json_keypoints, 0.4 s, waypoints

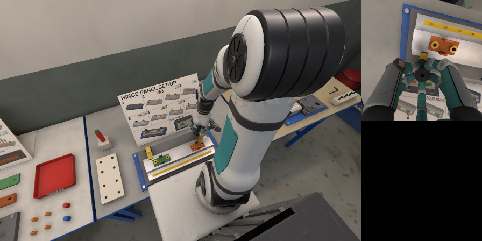R 359 -106 127, 0 -1 -100, 67 74 -1, 30, tips 0 -21 146, 22 -7 146, 14 20 146, -13 19 146, -20 -7 146. Base. Head -23 55. Camera 7 158 818, 52 -23 -82, -40 -92 0
{"arm": {"points": [358.9, -104.4, 247.1, 341.8, -124.2, 127.4, 375.3, -87.2, 126.9], "thumb": [0.0, -21.4, 146.0], "index": [22.1, -7.0, 145.8], "middle": [14.0, 20.0, 145.6], "ring": [-13.4, 18.8, 146.2], "little": [-20.5, -6.7, 146.0]}, "base": [0.0, 0.0, 0.000], "head": [-0.409, 0.968]}

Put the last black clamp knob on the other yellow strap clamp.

{"arm": {"points": [368.7, -27.0, 246.7, 364.4, -44.7, 126.7, 372.1, -9.4, 126.7], "thumb": [0.0, -5.8, 137.4], "index": [1.4, -0.2, 133.6], "middle": [1.4, 2.0, 133.8], "ring": [-0.4, 0.1, 133.3], "little": [0.2, -0.7, 133.3]}, "base": [0.1, 0.2, 0.000], "head": [-0.406, 0.963]}
